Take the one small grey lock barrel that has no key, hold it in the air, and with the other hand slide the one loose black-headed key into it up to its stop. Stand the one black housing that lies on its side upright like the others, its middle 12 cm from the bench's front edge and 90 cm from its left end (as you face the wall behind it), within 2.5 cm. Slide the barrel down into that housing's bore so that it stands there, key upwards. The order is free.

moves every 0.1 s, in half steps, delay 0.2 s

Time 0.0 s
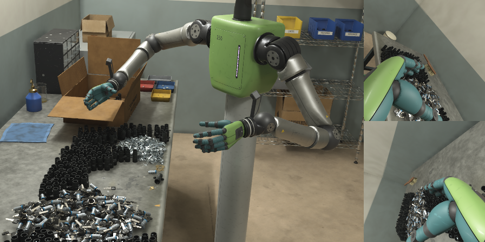C522 R426656706528495404409529471096t515488623i521606624m504606625r487607622l472604602e471625829 L523642591402511517517499598096t515512623i521394624m504394625r487393622l472396602e642667649

hold
Rm500498500
Ri498500500m500481499r500489501l500498501
Ri496500500m500456485r500458494l502476507
Ri495500500m502446462r502437467l506446496
Rm502461457r503451448l507440468
Ri498500500m502484471r502479458l505464455
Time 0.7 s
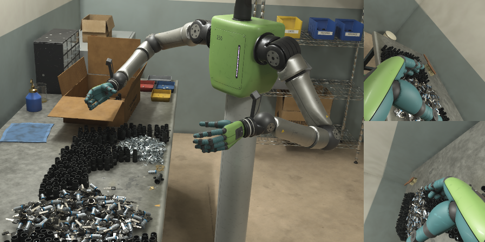C522 R426656706528495404409529471091t515488623i519605624m504582622r487588622l472596606e471625829 L523642591402511517517499598096t515512623i521394624m504394625r487393622l472396602e642667649

Rl501490466
Rm500499494l500501485
Rm500500495r500500498
Rr500500498l500501497 Lm500502500
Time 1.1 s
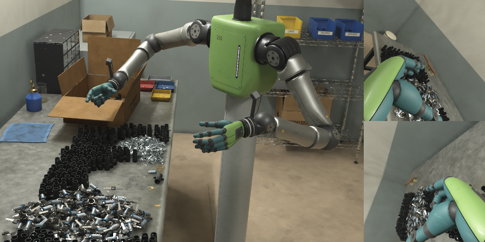C522 R426656706528495404409529471072t515488623i515605624m506544579r490539571l479538566e471625829 L523642591402511517517499598096t515512623i521394624m504394625r487393622l472396602e642667649

Rr500500498 Li498500500m500519499r500511501l500502501
Rr500500498 Li496500500m500544485r500542494l502524507
Li495500500m502554462r502563467l506554496
Rr500501499l501500500 Lm502539457r503549448l507560468
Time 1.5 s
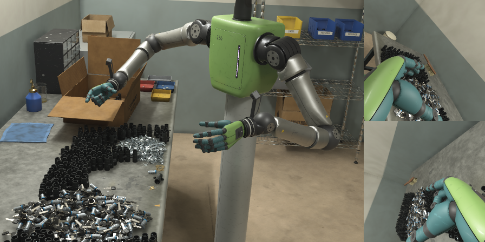C522 R426656706528495404409529471072t515488623i515606624m506544574r490539568l478539560e471625829 L523642591402511517517499598096t515512623i521394624m504400625r487396622l472396603e642667649

Rr500501499 Li498500500m502516471r502521458l505536455
Ll501510466
Lm500501494
Li500501500m500500495r500499495l500499494
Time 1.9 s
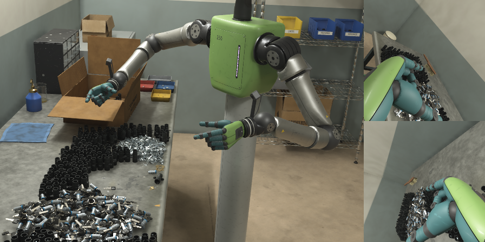C522 R426656706528495404409528471072t515488623i515606624m506544574r490540567l479539560e471625829 L523642591402511517517499598071t515512623i516396624m506456581r490460574l479462576e642667649

R506498494502500503500t500506502i500495502 L498502501496502498500t500494501i500506501r500499496
R517496486506502510500t500511502i500489502 L496506505492504493500t500489501i500511501
R537494467516502523500t500511501i500489501 L491512512483508487500t500488501i500514498
R556490449524502534500t500510499i500488496 L484518521473514481500t500489499i500514492
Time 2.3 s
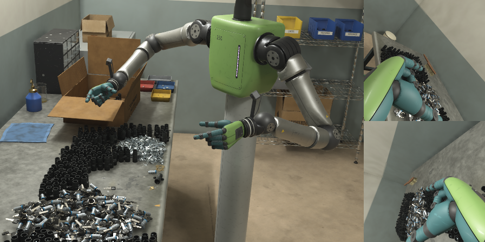C522 R427656705528496404408528472070t515489623i515604624m506544574r490540567l479539560e471626829 L523642591402512518518500598068t515511623i515398624m506456575r490460567l478461560e642667649

R562492439532502544500t500508495i500490491 L477524525465518476500t500489493i500513484
R558498437536502546500t500510490i500488484e538604441 L477528527462518474500t500487485i501511486
R550506430539498547500t501512483i501489486e504570431 L477528527459518473500t500490485i501510492
R545514426541494543500t501510487i501490492e479544424 L477528527461518472500t501492489i501503497
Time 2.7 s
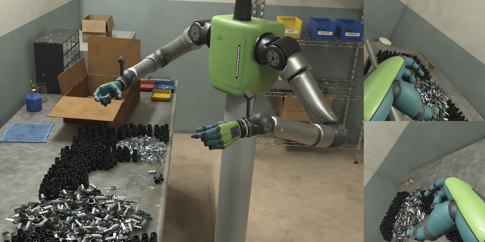C522 R437655695526519405403509476046t515504623i515586621m506544574r490540567l479539560e481646825 L520647595407529523528515595042t515494623i515418616m506456574r490460566l478461560e646661642

R540524421543488542500t500511492i500497498 L475530528461520472500i500504499
R532530424544484540500t500506498i500496500 L476530530462520474500i500503500
R524536426543478538500t500505499i500497500 L476530530462518474500t500498500i499500500
R522540425542474536500 L476532530461518472500t500493499i501505498m500500499r500500498l500500499
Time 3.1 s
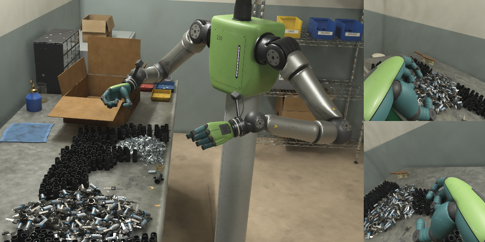C522 R447659679517554418406484470026t516518607i516574608m506544574r490540567l479539560e478658808 L515654602419554523546535582026t516482607i517426607m506456574r490460566l478461560e646653632

R516546428541470532500 L476532530461520472500t500498500i500501500m501500500r500500499l501500500
R512548429540466530500t500499500i501497499r500500499 L477532532461520472500t500498499i500503499m500500499
R507550429538460529500t500505498i501491496m500500497r500500497l500500498 L475534533461518472500t501491497i502510497m500500498r500500498l500500498
R507552432535458528500t500501500i500501500m501500500r500500499l500499500 L475536533462518474500t500500501i500499501m500500501r500500501l500500501
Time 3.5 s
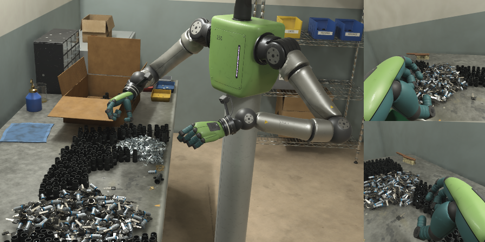C522 R452669664512581442420474446020t516523606i517571608m506544574r490540567l479539560e467656789 L510662608436575513565545561019t516477606i517430607m506456574r490460565l479461559e642650625

R505554433532456528500i499503501m500500501r500500501l500500501 L475538533462520474500t500502501m500500501l500500501
R504554435530454524500l500500501 L475538533461520472500
R502552439527452523500 L473538534461518472500
R501550442525450523500 L473538534462518474500
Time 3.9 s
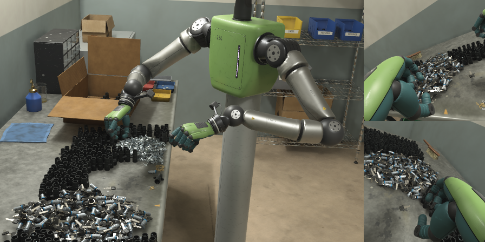C522 R453682650507595470447478418017t516524606i517569607m507544574r490540566l479539559e459650770 L506671615453588497582544537017t517475606i517431607m506456574r490460566l479461560e633651620

R502552443522448522500 L475542533462520474500
R500552444519448521500 L477542532462520474500
R494556453515454519500 L476544535461518472500
R486560464511462515500 L476546535461518472500
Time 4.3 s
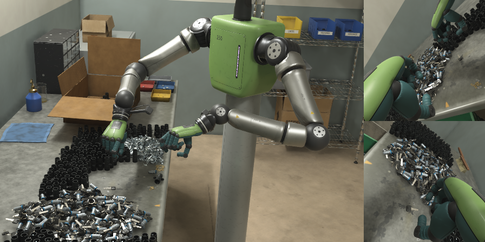C522 R453694637498600490485490402018t516524606i517570607m506544574r490540566l479539560e457642751 L501680621470592474594533512019t517477606i517429608m506456574r490460566l479461560e621655619

R483556478508476509500 L476544535462518474500
R485542490503490505500 L479542531464516474500
R490526499 L483536526472514479500
L488524519481510488500
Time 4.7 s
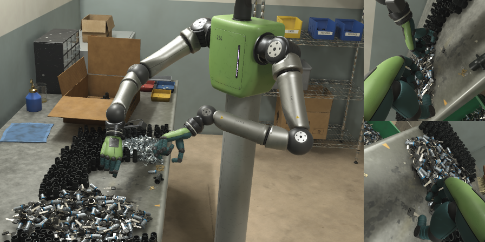C522 R450706629489599498514500401018t516524606i517570607m506544574r490540566l479539560e461640736 L496689628484585450599514491019t517477606i517429608m506456574r490460566l479461560e608660621

L494512510489506493500
hold
hold
hold
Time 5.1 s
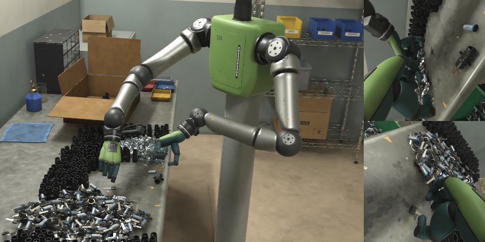C522 R449709629488599498515500401018t516524606i517570607m506544574r490540566l479539560e463641734 L494695631488578438598500482019t517477606i517429608m506456574r490460566l479461560e601663623

R500506500
R500512500
R501520497500498500500
R501528497
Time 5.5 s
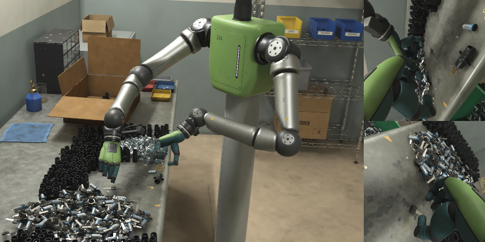C522 R448710629488599498515500401018t516524606i517570607m506544574r490540566l479539560e463642734 L494695631489578438598500481019t517477606i517429608m506456574r490460566l479461560e601663623

R502534499
R502534499
R499524498
R498514501
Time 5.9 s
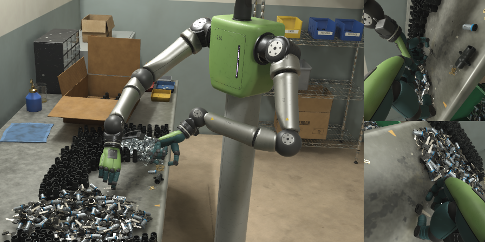C522 R449716629488599498516500401018t516524606i517570607m506544574r490540566l479539560e465644732 L494695631488578438598500481019t517477606i517429608m506456574r490460566l479461560e601663623

R500506500
hold
hold
hold
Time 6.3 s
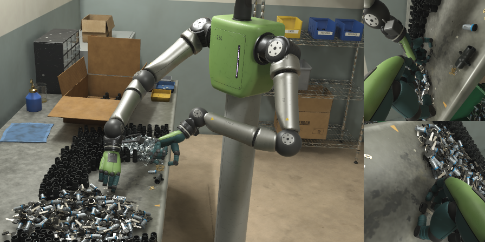C522 R449719629488599498516500401018t516524606i517570607m506544574r490540566l479539560e467645731 L494695631488578438598500481019t517477606i517429608m506456574r490460566l479461560e601663623

hold
R500502500
R500504500
R500504500
Rt501505500i500495500
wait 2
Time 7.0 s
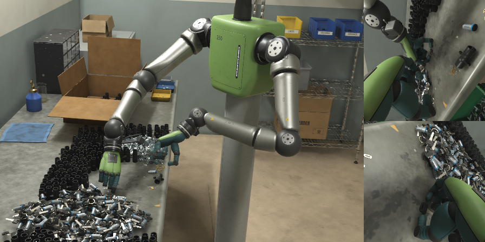C522 R449719629488599498516500401018t516524606i517570607m506544574r490540566l479539560e467646731 L494695631488578438598500481019t517477606i517429608m506456574r490460566l479461560e601663623

R501502502i500496501
Rt500501500i500496501
Rt500502500i500495500
Rt500503500i500495500
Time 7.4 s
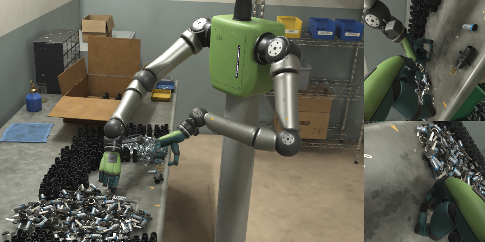C522 R449719629488599498516500401011t517529606i517565607m506544574r490540566l479539560e467646731 L494695631488578438598500481019t517477606i517429608m506456574r490460566l479461560e601663623

Ri500498500
R498504501t500501499i500498499m500500499r500500499
Rt501502498i501497498m500500497r500500497l501500497
hold
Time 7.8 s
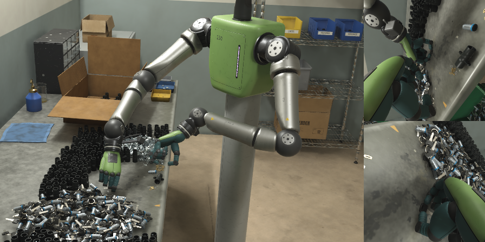C522 R449719629488599498516500401008t517530607i518562608m506544574r490540566l479539560e467646731 L494695631488578438598500481019t517477606i517429608m506456574r490460566l479461560e601663623

Rt500503499i500495499m500500497r500500497
Rm500500497r500500497l500500498
hold
Ri501495498m500500497r500500497l500500498
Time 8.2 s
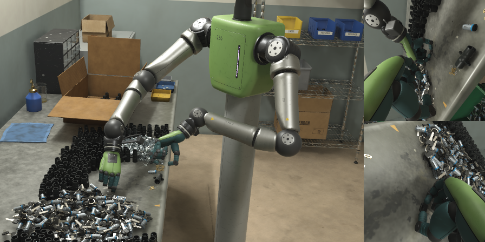C522 R449719629488599498516500401007t518531606i518562608m506544570r490540563l479539557e467646731 L494695631488578438598500481019t517477606i517429608m506456574r490460566l479461560e601663623

R500502500m500500497l501501498
R500496500
R500490500m500501498r500501498l500501498
R500484500
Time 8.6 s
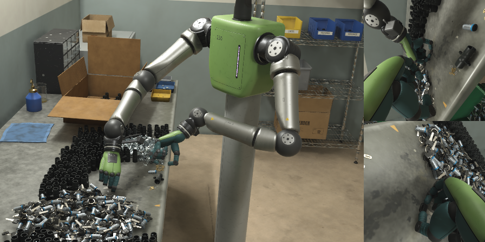C522 R449719629488599498516500401007t518531607i518562608m506544567r490540560l479540554e467645731 L494695631488578438598500481019t517477606i517429608m506456574r490460566l479461560e601663623

R500478500
R501470502m500500499r500502499l500501499
R501458502499502494500
R502446503495504484500
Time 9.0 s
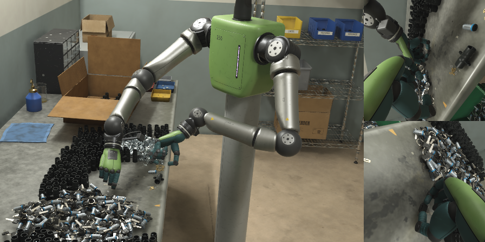C522 R449715629488599498516500401008t518530607i518562608m506545565r490541558l479541552e466645732 L494695631488578438598500481019t517477606i517429608m506456574r490460566l479461560e601663623

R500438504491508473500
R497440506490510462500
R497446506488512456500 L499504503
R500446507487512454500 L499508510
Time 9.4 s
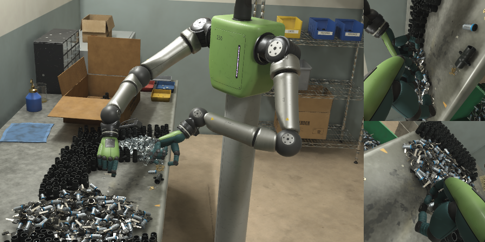C522 R449703629502600493511493401008t518530607i518562608m506545564r490542557l478542552e462642736 L494695631488578438598500481019t517477606i517429608m506456574r490460566l479461560e601663623

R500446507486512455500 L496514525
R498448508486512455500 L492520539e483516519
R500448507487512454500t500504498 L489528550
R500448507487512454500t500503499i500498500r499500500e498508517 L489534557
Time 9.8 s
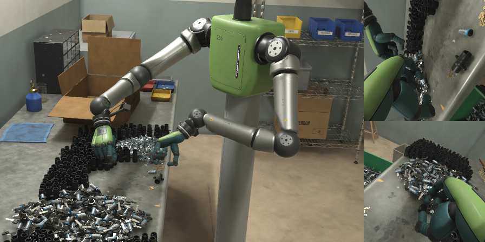C522 R450691631534592482497482402005t518532606i519559607m506545564r490542557l478542552e461644741 L493697635488578438598500481019t517477606i517429608m506456574r490460566l479461560e600664625

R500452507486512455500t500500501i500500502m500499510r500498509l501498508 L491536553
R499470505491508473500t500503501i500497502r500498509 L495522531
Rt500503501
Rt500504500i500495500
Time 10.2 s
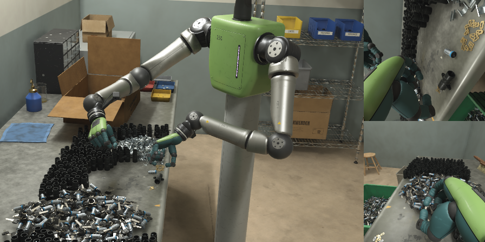C522 R451680632559574469481475405001t518534606i519557607m506543570r490540562l479540556e461646745 L491704646489578438598500481019t517477606i517429608m506456574r490460566l479461560e596669632

R500500500t500503500i501496500 L500500500
Rt500500503i500499502
Rt500491511i497514513
Rt500471518i496536518
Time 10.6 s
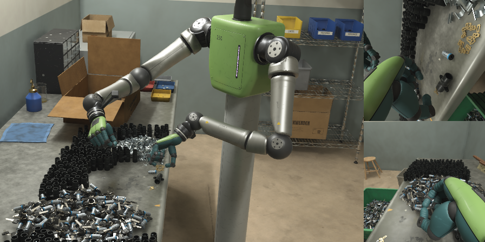C522 R451679632560574469481476405000t518538606i519552608m506543574r490540566l479539560e461647745 L491704647488578438598500481019t517477606i517429608m506456574r490460566l479461560e596670633

Rt498459514i497543512
Rt500462505i499535501
Rt498479499
Rt498490498i500507498
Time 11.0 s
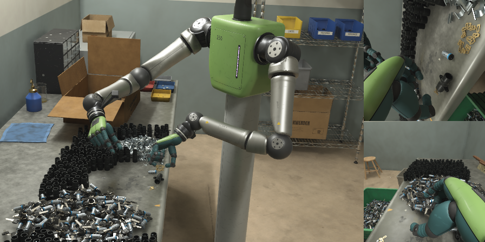C522 R451679632560574469481476405051t517503626i515594627m506544574r490540566l479539560e461647745 L491704647488578438598500481019t517477606i517429608m506456574r490460566l479461560e596670632

hold
Rt499503501i500499501
R499502498501500502500t500510501i500493501
R501502497502500503500t500515501i500488501
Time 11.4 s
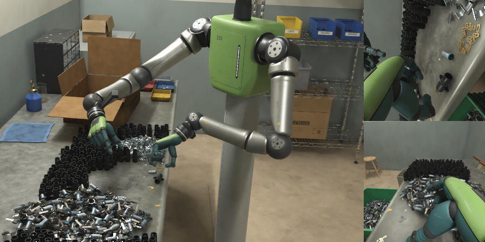C522 R451679632560574469481476405071t515488623i515605624m506544574r490540566l479539560e461646745 L491704646488578438598500481019t517477606i517429608m506456574r490460566l479461560e596670632

R500504493505502509500t500512500i500485501
R500508488506502515500t500510500i500487500
R499510487507502517500t500512500i500488500
R501510486508504518500t500513500i500488500
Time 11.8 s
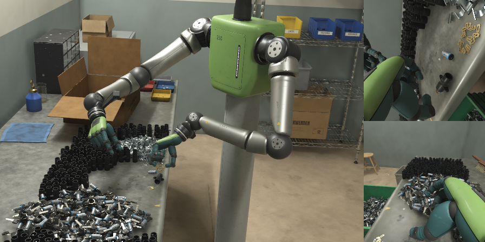C522 R451680631556577470481477405047t515504624i515589625m506544574r490540566l479539560e461646745 L491704646488578438598500481019t517477606i517429608m506456574r490460566l479461560e596670632

R501512486509504520500t500511500i500488500
R501510486509504520500t500509500i500488500
R501510486508502518500t500509500i500488500
R501512486510502517500t500509500i500489500
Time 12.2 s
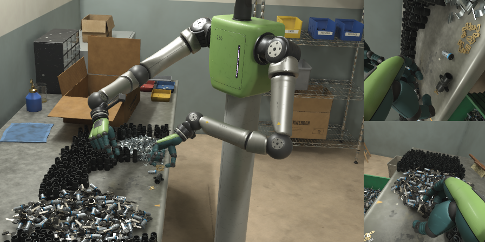C522 R451683628544586474482481404026t515518625i515574625m506544574r490540566l479539560e460643743 L491704646488578438598500481019t517477606i517429608m506456574r490460566l479461560e596670632

R500512484511504519500t500510500i500494500
R500512484509504520500t500502499i500496499
R501510486509502520500t500500499i500499500
R501512486508502518500t500501500
